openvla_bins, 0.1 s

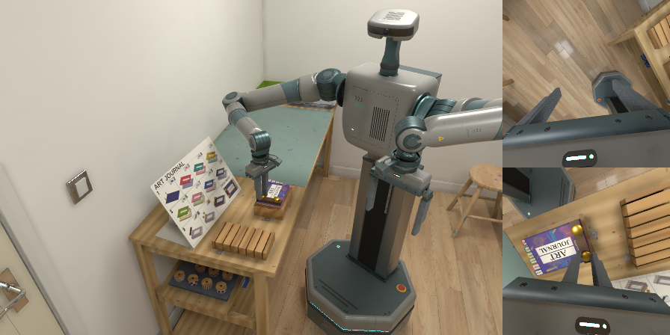R 45 115 1492, 4 84 54, -73 40 -56, 25. L 389 138 975, 4 84 55, -65 -39 65, 128. Base. Camera 1013, -4 -84 -55

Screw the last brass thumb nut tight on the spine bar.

128 128 128 128 131 130 30 128 128 128 128 128 128 255 128 128 128
